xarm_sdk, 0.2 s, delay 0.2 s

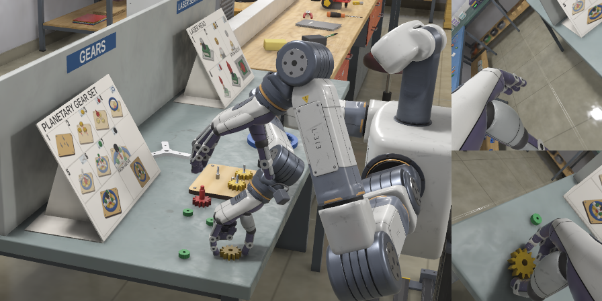R 394 164 15, 0 0 -100, 92 38 0, 31, tips 15 15 124, 15 79 125, 6 43 74, -10 40 66, -21 39 59. L 322 458 339, 0 0 -100, -100 0 0, 96, tips 15 12 123, 21 -106 124, 4 -106 125, -13 -107 122, -28 -104 102. Camera 42 1581 828, 24 -90 -37, -96 -27 5
right.set_servo_cartesian([393.8, 164.0, 14.9, -180.0, 0.0, 112.4])
right.set_gripper_position(272)
right.move_thumb(14.8, 15.1, 124.3)
right.move_index(15.2, 78.5, 125.2)
right.move_middle(6.5, 43.2, 73.7)
right.move_ring(-9.6, 40.5, 65.6)
right.move_little(-21.5, 39.5, 59.3)
left.set_servo_cartesian([321.8, 457.6, 338.8, 180.0, -0.1, -89.9])
left.set_gripper_position(850)
left.move_thumb(15.1, 12.0, 123.1)
left.move_index(21.1, -105.7, 124.2)
left.move_middle(4.0, -106.2, 125.3)
left.move_ring(-12.5, -106.9, 121.5)
left.move_little(-28.1, -104.4, 102.2)

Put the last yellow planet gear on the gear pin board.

right.set_servo_cartesian([395.7, 164.0, 14.8, -180.0, 0.0, 111.9])
right.set_gripper_position(185)
right.move_thumb(14.9, 22.3, 124.3)
right.move_index(15.2, 71.0, 125.2)
right.move_middle(6.5, 43.5, 73.5)
right.move_ring(-9.6, 40.4, 65.5)
right.move_little(-21.3, 39.5, 59.1)
left.set_servo_cartesian([321.9, 457.4, 338.9, 180.0, -0.1, -89.9])
